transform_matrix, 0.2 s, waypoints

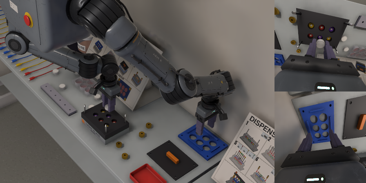R 490 -329 84, 0 0 -100, -100 -2 0, 58. L 235 -14 111, 0 0 -100, 0 100 0, 28. Base. Camera -609 -1149 1381, 51 58 -64, 77 -63 4
right matrix: 0.017 -1.000 0.005 0.490 -1.000 -0.017 -0.002 -0.329 0.002 -0.005 -1.000 0.084; gripper: 0.058
left matrix: -1.000 0.004 0.000 0.235 0.004 1.000 -0.004 -0.014 0.000 -0.004 -1.000 0.111; gripper: 0.028
base: 0.000 0.000 0.000

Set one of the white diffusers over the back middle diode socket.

right matrix: 0.021 -1.000 0.006 0.490 -1.000 -0.021 -0.010 -0.328 0.010 -0.006 -1.000 0.084
left matrix: -1.000 0.003 0.003 0.235 0.003 1.000 0.001 -0.014 -0.003 0.001 -1.000 0.091; gripper: 0.001
base: -0.001 0.000 0.000
